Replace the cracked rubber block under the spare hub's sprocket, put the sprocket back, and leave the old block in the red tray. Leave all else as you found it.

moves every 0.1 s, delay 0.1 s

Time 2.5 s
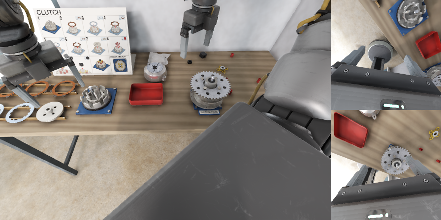C554 R526572370500600500576500565110e580487340 L426575320500600500576500564110e423481254

hold
hold
R504502498500494500460
R510506496500487500500
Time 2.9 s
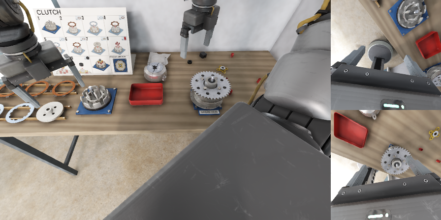C554 R526572370500600500576500565110e580487340 L426575320500600500576500564110e423481255

R516510493500479500500
R520512491500472500500
R522512490500468500500
R521513490500467500500
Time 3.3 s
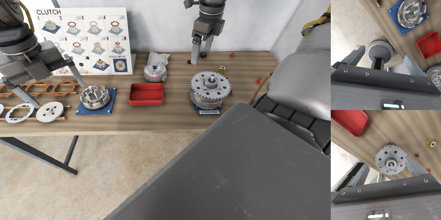C554 R533576367500600500552500585091e586490339 L426575320500600500576500564110e423481254

R519513491500466500500
R518514492500468500500
R519517492500475499500
R520521491500483499500e518514498
